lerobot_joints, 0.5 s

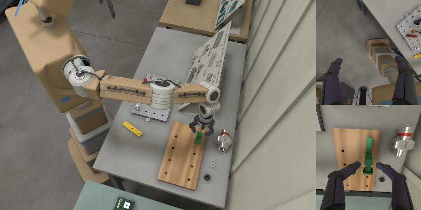R joints 95 49 -125 45 -69 24 138, 414 -575 141, -1 0 -100, 66 -75 -1, 37, tips 0 -27 146, 0 26 146. L joints 136 27 -107 107 -84 40 -104, 347 217 397, 0 0 -100, 0 -100 0, 126, tips 0 75 146, 0 -74 147. Torso joints 663. Base. Camera -55 -905 1207, 30 46 -84, 84 -55 0
{"right_j1.pos": 94.8, "right_j2.pos": 49.4, "right_j3.pos": -125.3, "right_j4.pos": 44.8, "right_j5.pos": -68.9, "right_j6.pos": 24.2, "right_j7.pos": 137.9, "right_grip.pos": 29, "right_thumb_x.pos": 0.0, "right_thumb_y.pos": -27.2, "right_thumb_z.pos": 146.1, "right_index_x.pos": 0.0, "right_index_y.pos": 26.4, "right_index_z.pos": 146.2, "left_j1.pos": 136.0, "left_j2.pos": 27.4, "left_j3.pos": -107.2, "left_j4.pos": 107.3, "left_j5.pos": -83.6, "left_j6.pos": 39.8, "left_j7.pos": -104.1, "left_grip.pos": 100, "left_thumb_x.pos": 0.0, "left_thumb_y.pos": 74.6, "left_thumb_z.pos": 146.0, "left_index_x.pos": 0.0, "left_index_y.pos": -74.0, "left_index_z.pos": 146.6, "t1.pos": 663.5, "forward.pos": 0.0, "left.pos": 0.0, "turn_left.pos": 0.0}

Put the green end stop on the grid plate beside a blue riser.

{"right_j1.pos": 90.3, "right_j2.pos": 49.0, "right_j3.pos": -124.0, "right_j4.pos": 43.2, "right_j5.pos": -65.3, "right_j6.pos": 23.8, "right_j7.pos": 138.6, "right_grip.pos": 28, "right_thumb_x.pos": 0.0, "right_thumb_y.pos": -24.2, "right_thumb_z.pos": 146.1, "right_index_x.pos": 0.0, "right_index_y.pos": 24.1, "right_index_z.pos": 146.2, "left_j1.pos": 136.0, "left_j2.pos": 27.4, "left_j3.pos": -107.2, "left_j4.pos": 107.3, "left_j5.pos": -83.6, "left_j6.pos": 39.8, "left_j7.pos": -104.1, "left_grip.pos": 100, "left_thumb_x.pos": 0.0, "left_thumb_y.pos": 74.6, "left_thumb_z.pos": 146.0, "left_index_x.pos": 0.0, "left_index_y.pos": -74.0, "left_index_z.pos": 146.6, "t1.pos": 663.5, "forward.pos": 0.1, "left.pos": 0.0, "turn_left.pos": 0.0}
